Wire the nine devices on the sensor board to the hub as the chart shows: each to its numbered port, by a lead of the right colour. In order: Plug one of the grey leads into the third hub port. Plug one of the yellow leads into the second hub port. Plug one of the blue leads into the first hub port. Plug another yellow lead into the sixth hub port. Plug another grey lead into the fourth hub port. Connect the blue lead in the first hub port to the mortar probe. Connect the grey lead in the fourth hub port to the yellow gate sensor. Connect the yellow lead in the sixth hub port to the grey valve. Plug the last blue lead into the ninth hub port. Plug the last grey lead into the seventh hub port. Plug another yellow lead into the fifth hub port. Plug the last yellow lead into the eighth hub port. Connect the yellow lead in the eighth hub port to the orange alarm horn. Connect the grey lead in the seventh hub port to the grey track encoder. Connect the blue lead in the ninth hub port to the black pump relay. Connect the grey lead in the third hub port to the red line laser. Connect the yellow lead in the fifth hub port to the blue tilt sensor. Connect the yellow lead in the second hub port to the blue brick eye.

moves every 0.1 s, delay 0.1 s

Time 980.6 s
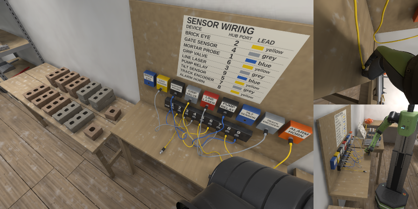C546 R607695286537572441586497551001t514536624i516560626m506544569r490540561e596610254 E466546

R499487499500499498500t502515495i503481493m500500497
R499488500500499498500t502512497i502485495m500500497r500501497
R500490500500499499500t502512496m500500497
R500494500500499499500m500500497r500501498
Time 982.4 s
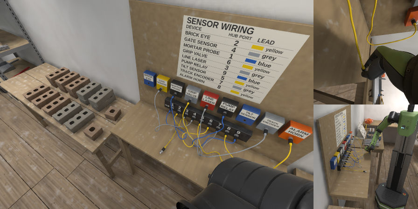C546 R605689287541572444583497556003t514534624i516559626m506545563r490543556e598607255 E466546

R481489518499487507500
R478487521500485508500
R476487521500485508500
R476487521500485508500
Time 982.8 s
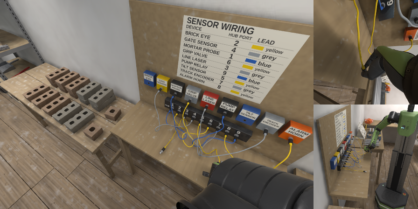C546 R596683297543577452568507573003t515534624i516559626m506545563r490543556e602603258 E466546

R476487521500484508500
R476486521500484507500
R475487521500484507500
R475487521501484507500
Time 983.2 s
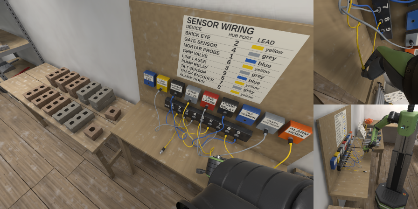C546 R587678306545581462550513585003t515534624i516559626m506545563r490543556e604600261 E466546

R475487520501484506500
R476487519501484506500
R475486519502484506500
R475487518502484506500
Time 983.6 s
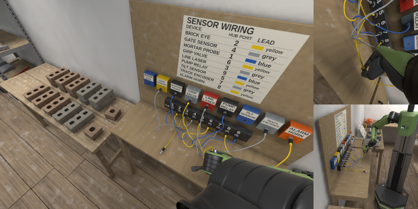C546 R576673315545586474526515595003t515534624i516559626m506545563r490543556e605597267 E466546

R476487518502484505500
R478488516502485504500
R481490514502487504500
R484492512502489504500
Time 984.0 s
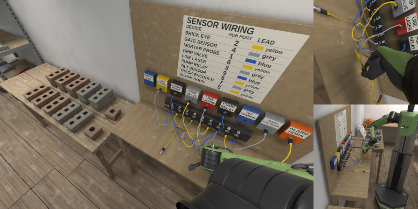C546 R566667323543589487503513599003t515534624i516559626m506545563r490543556e606594272 E466546

R487494509502492503500
R493496505501495501500
hold
hold
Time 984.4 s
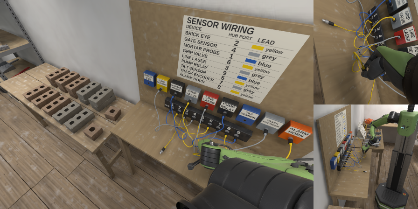C546 R561665326542591493492511599003t515534624i516559626m506545563r490543556e607592275 E466546

hold
hold
hold
R499500499
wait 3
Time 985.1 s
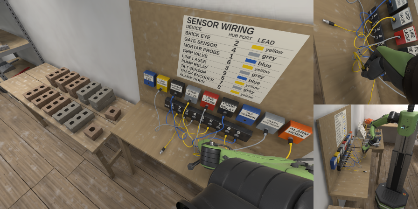C546 R561665326542591493492511599003t515534624i516559626m506545563r490543556e606592275 E466546

hold
B500500497
B500500487
R500500500 B500500472
R501500499 B500500458
B500500446
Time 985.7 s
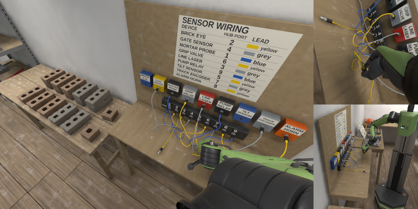C546 R561665326542591493492511599003t515534624i516559626m506545563r490543556e607592274 E466546

R501500499 B500500437
B500500431
B500500427
B500500427
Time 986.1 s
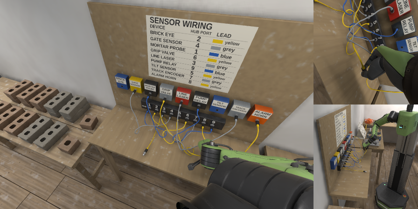C546 R561665326542591493492511599003t515534624i516559626m506545563r490543556e608592272 E466546

B500500430
B500500436
B500500444
B500500455
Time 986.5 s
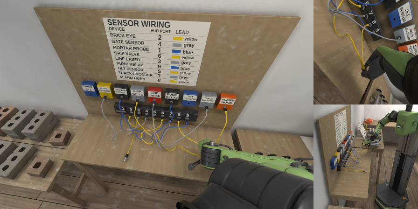C546 R561665326542591493492511599003t515534624i516559626m506545563r490543556e606592275 E466546

B500500468
B500500482
hold
R498500501500500500500
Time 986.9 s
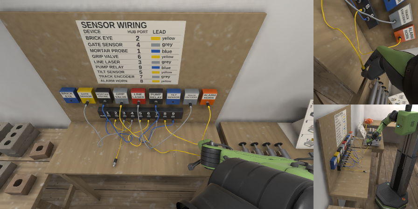C546 R561665326542591493492511599003t515534624i516559626m506545563r490543556e606592275 E466546

hold
hold
hold
R495497505501496501500
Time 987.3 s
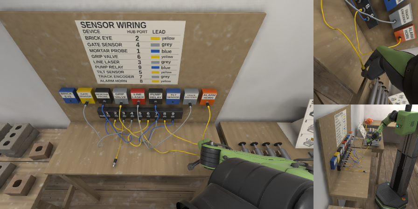C546 R561665326542591493492511599003t515534624i516559626m506545563r490543556e607592275 E466546

R490495512502491502500
R485492518503487502500
R481490521504484503500
R479489522504482503500
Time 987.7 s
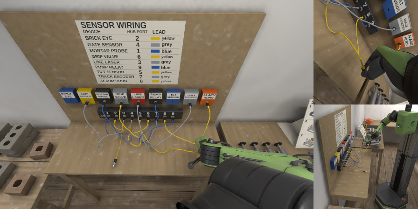C546 R557663331540592500480508598003t515534624i516559626m506545563r490543556e607590278 E466546

R479488523505482503500t502519493i503480492
R478488524505482503500t502517494i503481493
R478488525505482503500
R478488525506482503500t503519493i504480492
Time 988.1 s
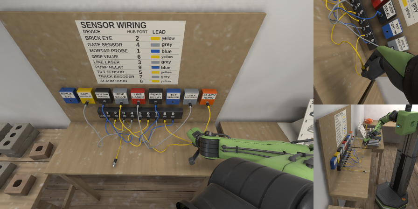C546 R548659341534593517455501589003t514534624i515559626m506545563r490543556e607585286 E466546

R479488525506482503500t503522491i504476490
R479488524506482503500t502519493i503480492
R480488523506482503500t503522492i502476490
R481488523507482503500t505525490i502473487
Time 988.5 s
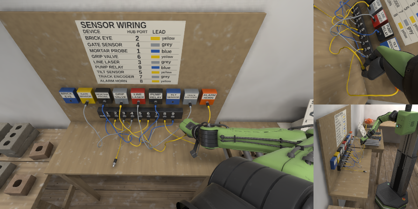C546 R537653354522591534430490571002t513535624i516559626m506545563r490543556e606578295 E466546

R482488522507482503500t505518494i504480492r500500499
R484488522507482503500t503520493i504478491
R486488521507482503500t504524491i504475489
R488488520507483504500t504527488i504471486
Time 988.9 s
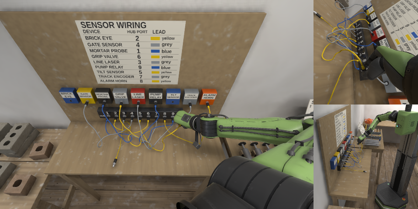C546 R530648363509588546416482551003t514535624i517559626m506545562r490543555e605575298 E466546

R490488518507483504500t505531486i506469484r500500501
R492488516507483505500t505534484i507466482
R494488513507483505500t505535483i507464480
R496489509507483506500t505532485i506467483
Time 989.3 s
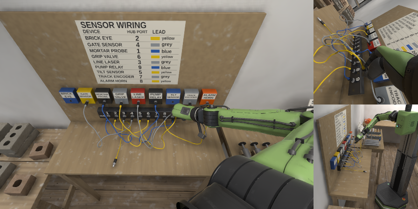C546 R525643371491583555407473525002t514535624i516559626m506545562r490543556e604573301 E466546

R497489506507483506500t506531486i506468484
R500490506508487505500t505526490i505473488r500500499
R502492509510491505500t504519493i503480492m500500499
R500498508508499506500t503518494i503481493
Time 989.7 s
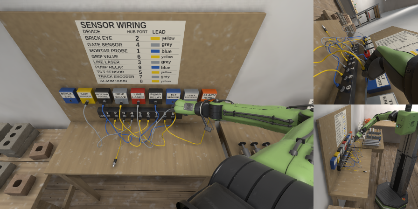C546 R523637375469574560407463497002t513534624i516559626m506545562r490543556e603575301 E466546

R498505506505505507500
R498506505503506507500t504520493i504479492m500500501
R498503505502504506500t504524491i504476490r500500501
R499501504501502504500t505528489i505473487
